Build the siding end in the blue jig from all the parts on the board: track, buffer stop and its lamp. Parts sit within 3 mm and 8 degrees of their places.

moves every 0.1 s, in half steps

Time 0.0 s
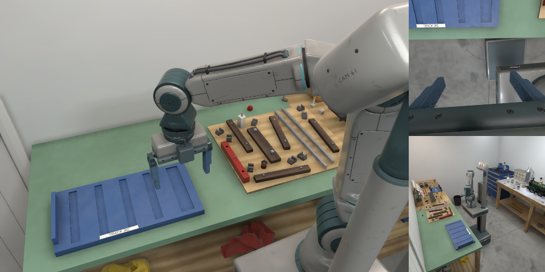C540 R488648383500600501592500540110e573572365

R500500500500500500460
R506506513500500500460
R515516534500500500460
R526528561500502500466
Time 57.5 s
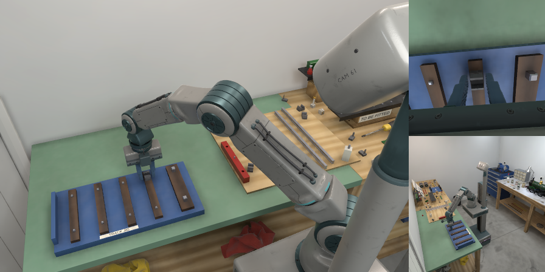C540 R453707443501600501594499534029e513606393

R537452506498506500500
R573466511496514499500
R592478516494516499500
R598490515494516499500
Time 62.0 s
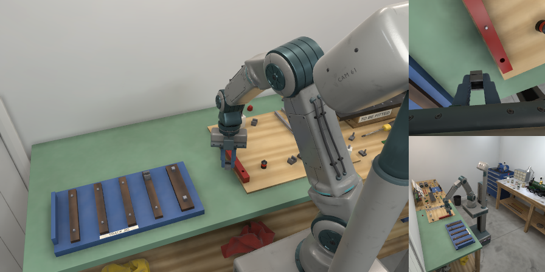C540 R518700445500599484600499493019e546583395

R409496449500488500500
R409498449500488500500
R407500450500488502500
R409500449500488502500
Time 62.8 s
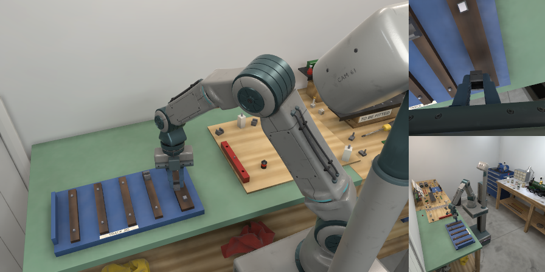C540 R477700423503599484599499512019e530589386

R409498451500486500500
R407500452500488500500
R407500450500488502500
R409500449500488502500
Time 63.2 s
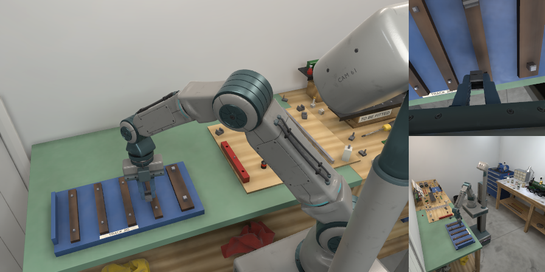C540 R456700412504599485598499522019e521595383

R409502451500488500500
R409502451500488500500
R409504449498488502500
R412506453498488502500
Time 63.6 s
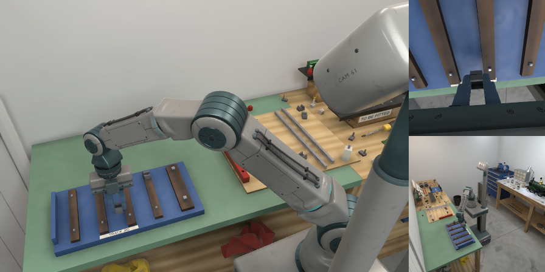C540 R436700401505599485595500531019e509605380

R429512462500490500500
R452514475500494500500
R476508488
hold
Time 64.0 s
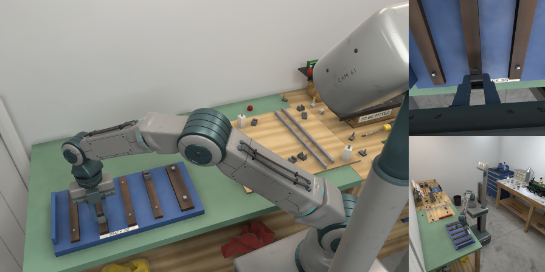C540 R427703397506599485594499534019e502614379

hold
hold
hold
hold
R498510500
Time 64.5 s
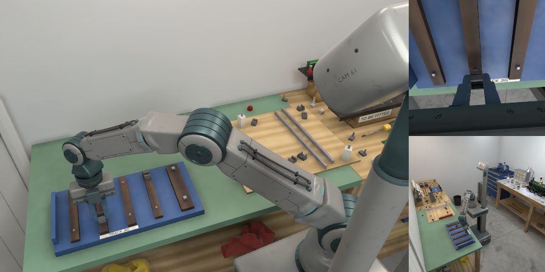C540 R427703397506599485594500534019e502614379

R496520501500502500500
R496520501
R500514502
R500512500
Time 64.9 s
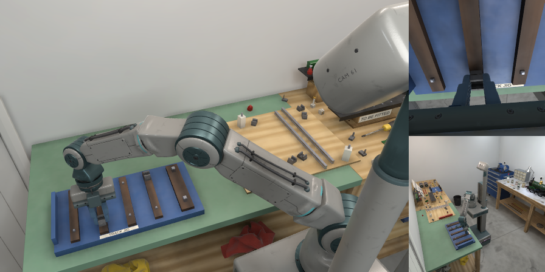C540 R426707397506599485594499534019e501616379

R500512500
hold
hold
hold
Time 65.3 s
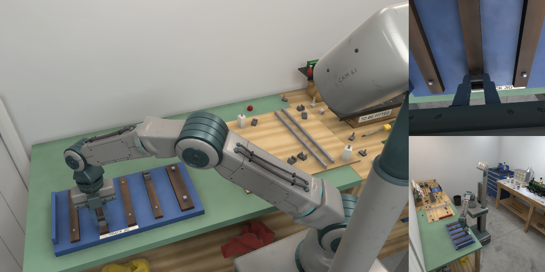C540 R426708397506599485594500534019e500617380

R500500500500500500510
hold
hold
hold
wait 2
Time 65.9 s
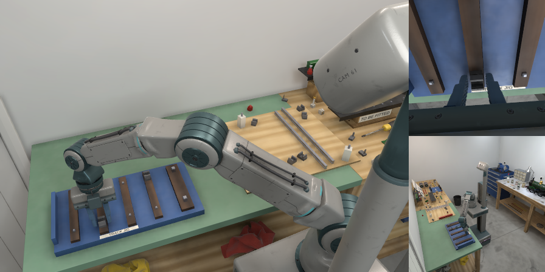C540 R426708397506599485594499534029e500617380

R502476500
R505452505500502500500e511480490
R525452532502510500500e524466498
R548468561504520501503
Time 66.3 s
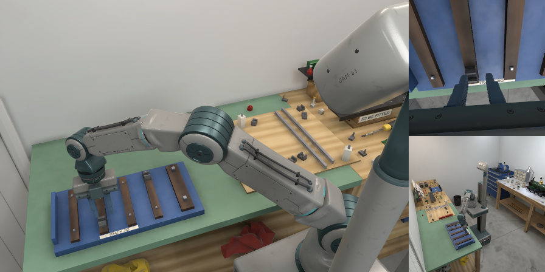C540 R430700401505599486596499529030e503613379

R563482581504526501500
R566490583502526500500
R566496583502524500500
R564498583504524501500
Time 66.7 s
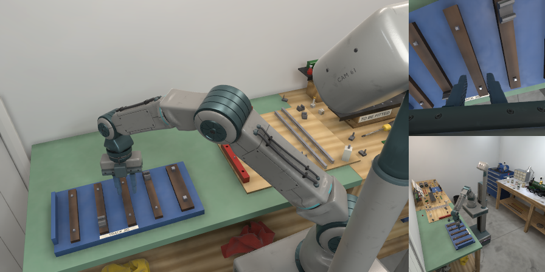C540 R444698420502599487600500509032e511604385

R565498581504526499500
R565498581504526499500
R564500583504526499500
R566500585504526499500
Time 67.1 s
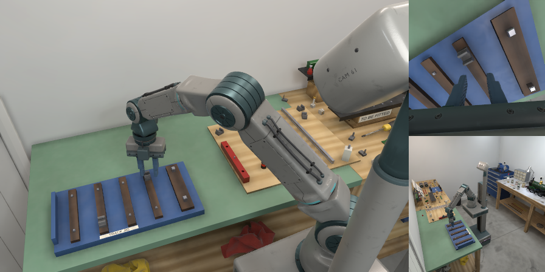C540 R459698438499600490599500489032e518600390

R566502583504526499500
R566500583504526499500
R565498581504524499500
R566500583504524499500
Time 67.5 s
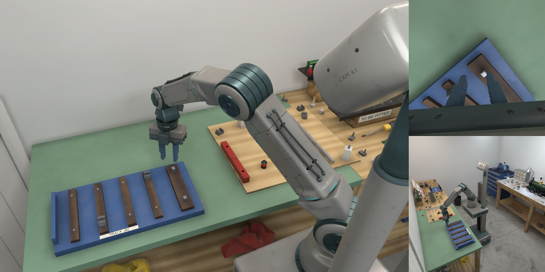C540 R473698456498600493596500471032e522599397

R566500583504526497500
R566500583504526497500e509510529
R566500583504526499500
R566500583504526499500
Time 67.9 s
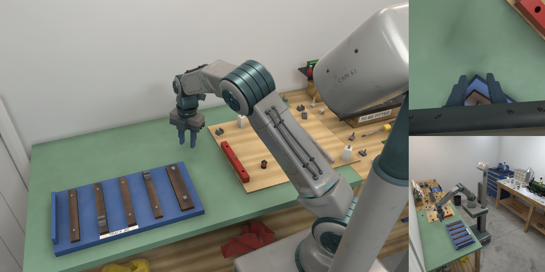C540 R488698474498600496588500452032e525600404

R566502585504526497500
R566504583504526497500
R565504581504526497500
R566504583504524497500
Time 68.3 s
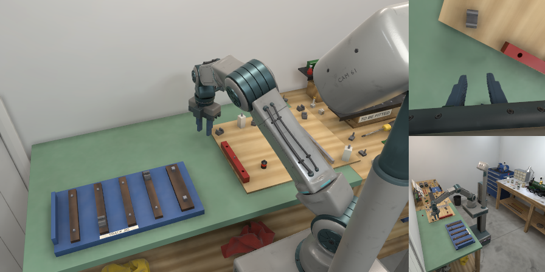C540 R501699490499600499578500438032e528605414

R566512583504524497500
R563516579504524497500
R548522559502518498500
R530526538502512500500
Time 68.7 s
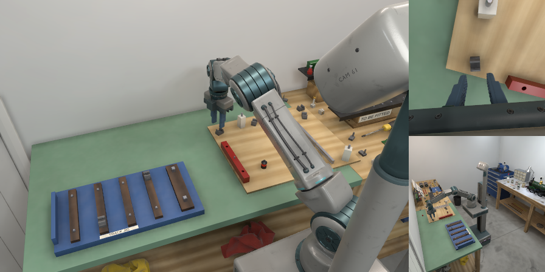C540 R514702506501600500567500425032e531612425

R513518518
hold
hold
hold
hold
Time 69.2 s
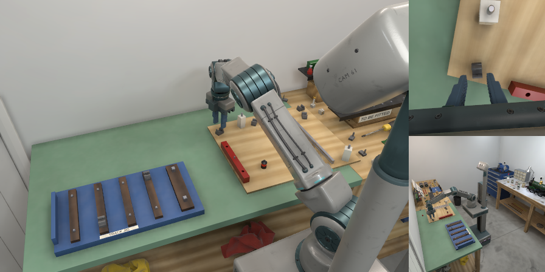C540 R516704508501600501565500424032e532614427

R502512500500502500500
R504526501
R502538502
R500542500
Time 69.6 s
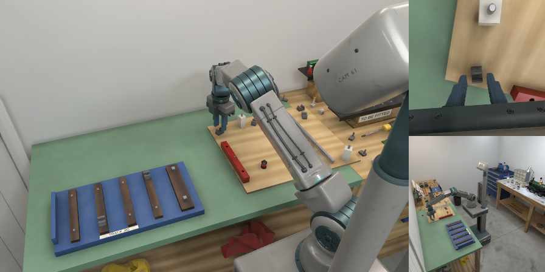C540 R516709508501600501564500423032e531616428

R500532500
R502516500
R502504500
hold
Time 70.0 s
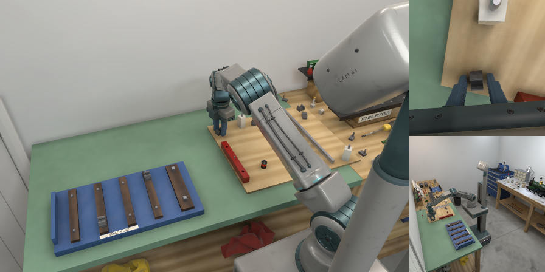C540 R516714508501600501564500423032e531618429

hold
R500500500500500500467
hold
hold
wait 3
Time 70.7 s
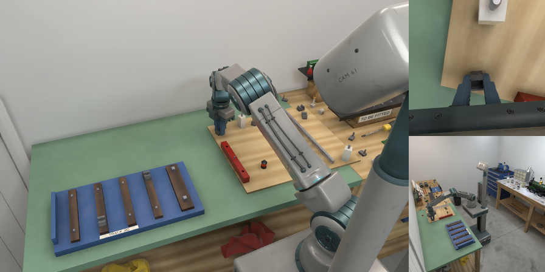C540 R516714508501600501564500423019e531618429

R495474497500496500500
R488450490500492500500
R469434472502482500500
R450434455500472500500
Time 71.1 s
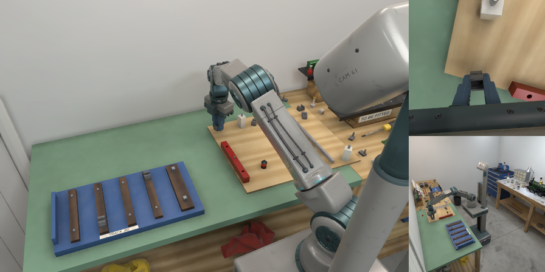C540 R513705506501600502570501428019e531613425

R432446440500466500500
R424466431500466500500e476472449
R420482428498468500500
R420490428498468498500
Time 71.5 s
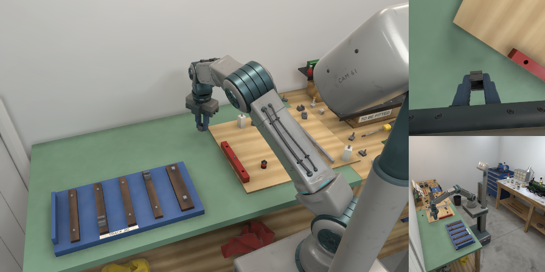C540 R497697491500600501585501448019e527606414

R420496430500466500500
R418498428500466500500
R420500428500468500500
R420500428498468500500
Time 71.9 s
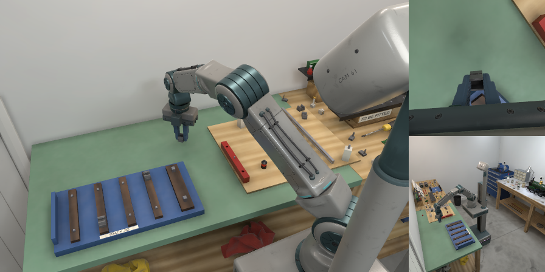C540 R479696476501600502596500471019e522604405

R420500428498466500500
R420500430500468500500
R418500428500468502500
R420500428500466502500
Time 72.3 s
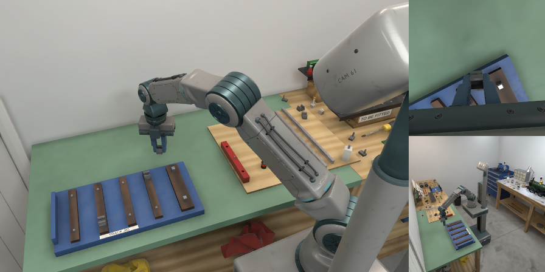C540 R463696462500600501600500493019e517605399

R420502428500466500500
R420504430498468500500
R420508430498468500500
R425516433500468500500
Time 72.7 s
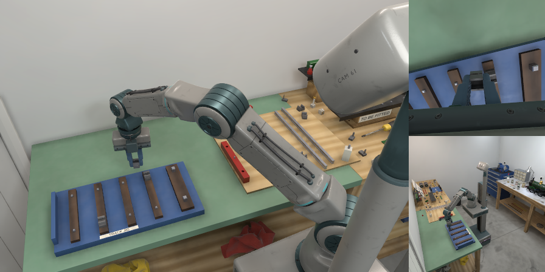C540 R443697444500600500598500521019e510610394

R441524448500476502500
R463528467500486502500e475524486
R484518486
R495504495500498500500
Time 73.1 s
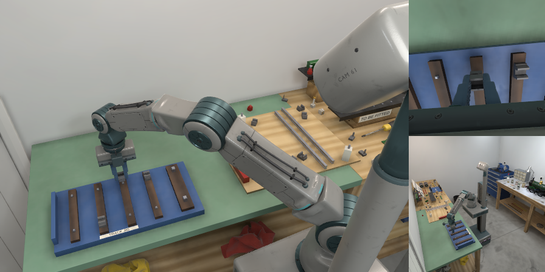C540 R433703436500600501594500533019e505615391

hold
R502498502
hold
hold
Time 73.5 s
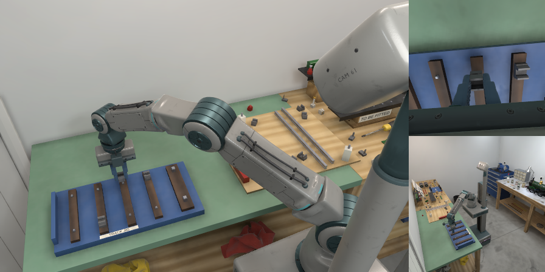C540 R433702436500600501594500534019e505615391

R502512502
R504524501
R502524502
R500516500
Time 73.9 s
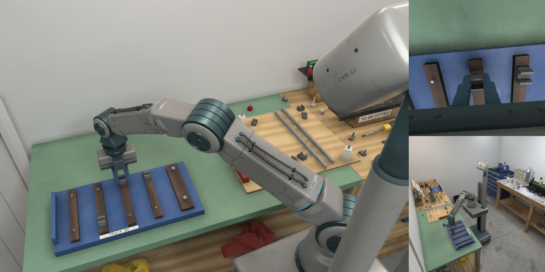C540 R434707437500600501594500533019e504617392

R500512500
R500512500
hold
hold
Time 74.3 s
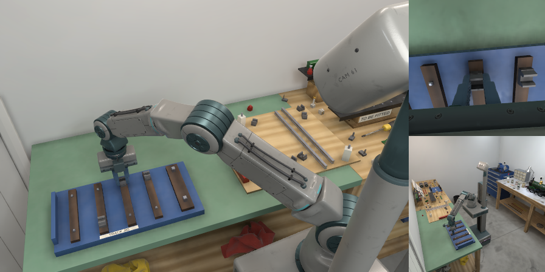C540 R434708436500600501594500534019e504617392

R502500502500500498510
hold
R500500500
hold
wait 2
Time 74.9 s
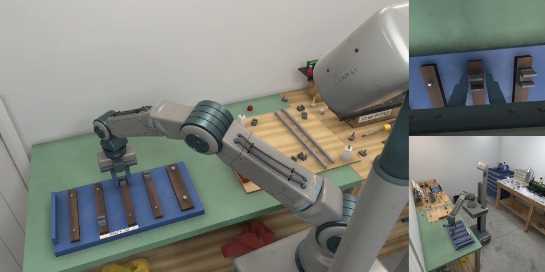C540 R434709436501600501594499533029e503618392

R500474500
R505448503500502500500
R525434516500508500500
R548436535500512500503
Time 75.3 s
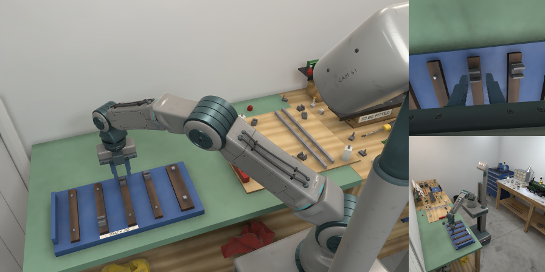C540 R436699438501600501595499531029e506613392

R569454552500516500500
R582476560500516500500
R587490565500516500500
R589494567500516500500
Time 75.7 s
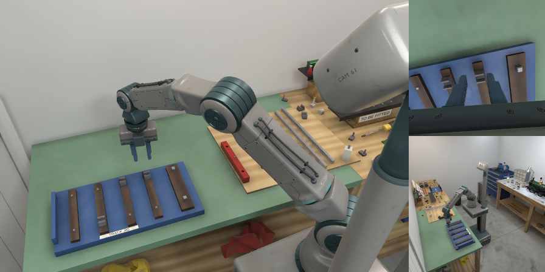C540 R453693450500600501598500519032e516604395

R589496567500516500500
R587496565500516500500
R587498565500516500500
R589500565500516500500
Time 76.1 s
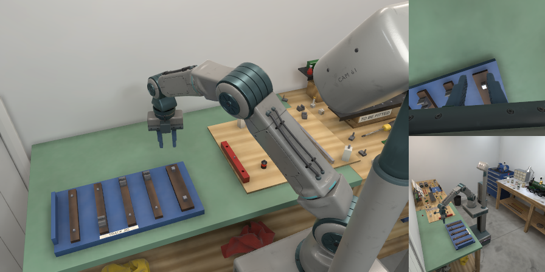C540 R472692465500600501600500507032e524599401

R589500567500516500500e526494524
R587500567500516500500
R587500565502516498500
R589500565502516498500
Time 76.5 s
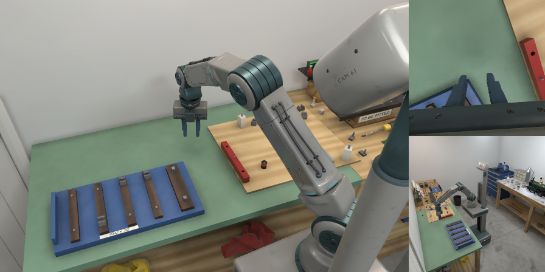C540 R492692479500600501600500495032e530598407

R589500565500514500500
R587500567500516500500
R587500567500516500500
R587500567500516500500
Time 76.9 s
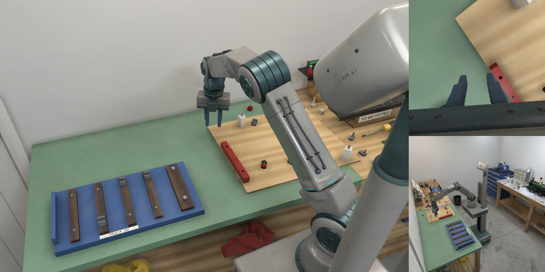C540 R512692494501600501599500483032e536600415

R589500567500516500500
R589502565502516500500
R587502565502516500500
R587502567500516500500
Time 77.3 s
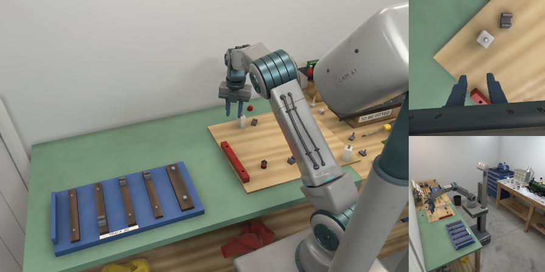C540 R529692506501600501596500473032e543604425

R589504567500516500500
R587508563500514500500
R569512550502510500500
R546514535502508500500
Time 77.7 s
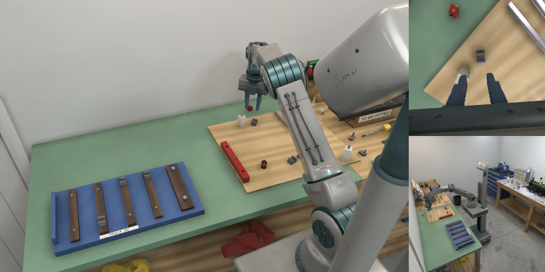C540 R549694521501600501592500461032e551611436

R523508519
hold
hold
hold
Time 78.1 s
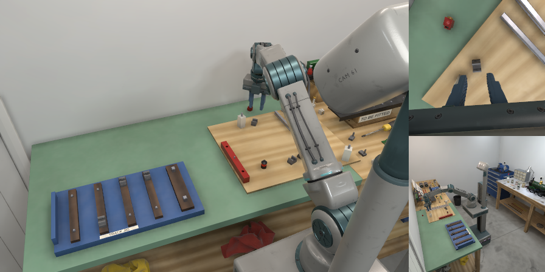C540 R552695524501600501592500460032e553613437

hold
R500524500500498500500
R498548500500496500500
R500560498
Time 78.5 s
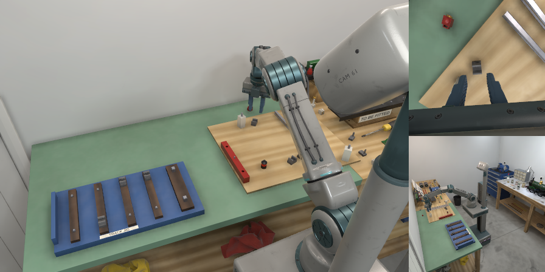C540 R552698523501600501592500461032e553615438

R500558498500498500500
R500552500500498500500e488524512
R500548500
R500532500
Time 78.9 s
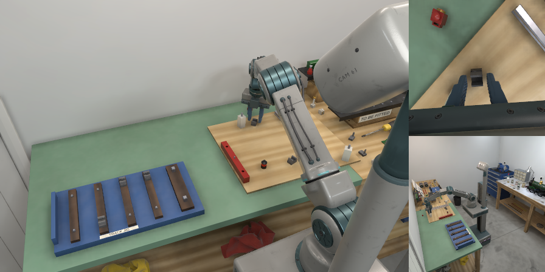C540 R552712523501600501593499462032e551620441

R500516500
R500504500
hold
hold
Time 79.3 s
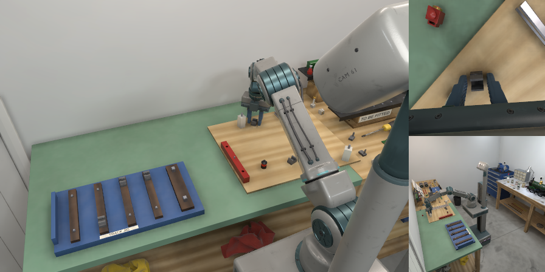C540 R552714523501600501593499462032e551620441

R500498500500500500467
hold
hold
hold
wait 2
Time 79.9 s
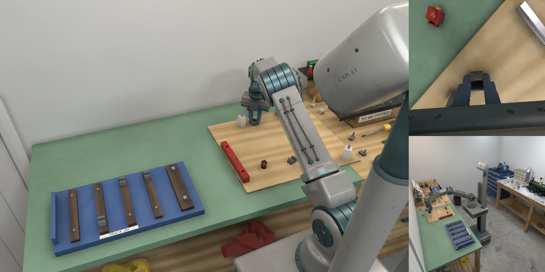C540 R552714523501600501593499462019e551620441

R500476500
R500448498
R495420495500496500500
R485410484500490500500
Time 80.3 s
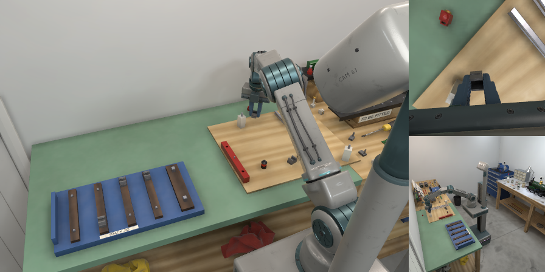C540 R551701523501600501593500464019e551616439

R462426463500488500500
R438452441498490500500
R424472431498490498500
R424482427500490498500
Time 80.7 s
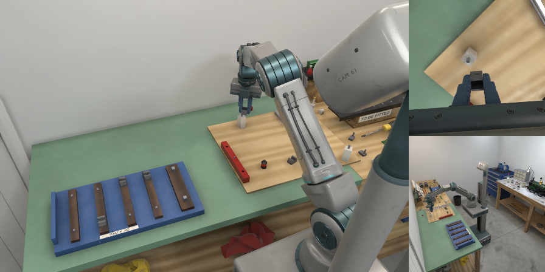C540 R538692510501600501596499472019e547605428

R424488427500490500500
R424490427498488500500
R424494427498488500500
R424496427500490500500
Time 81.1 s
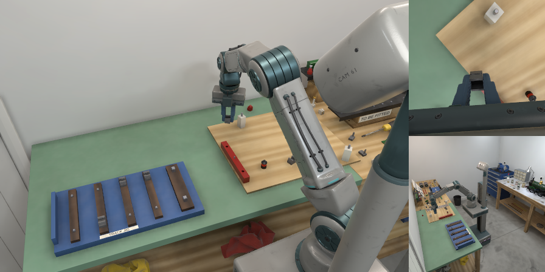C540 R523690496501600501598499479019e541597416

R424496427500490500500
R422498427500490500500
R422500427500490500500e474488453
R424500427498490500500e475490455
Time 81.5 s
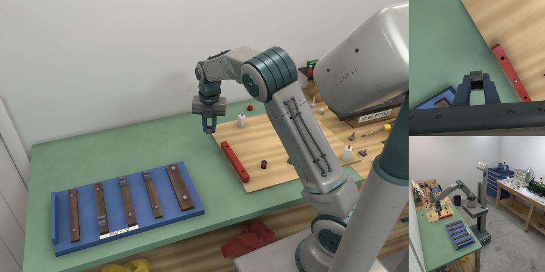C540 R505690480501600502599499487019e536593405

R424498427498488500500
R424498429500488500500
R424500427500490500500
R424500427500490500500
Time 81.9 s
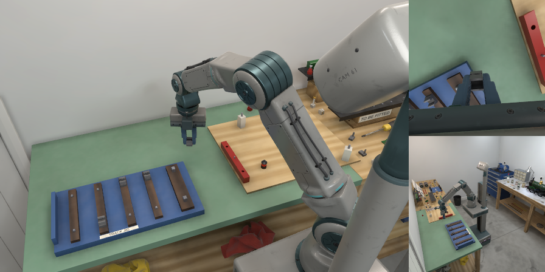C540 R486689462501600501600499496019e531592397

R424500429500490500500
R422500429498490500500
R422500427498488500500
R424500427500488502500
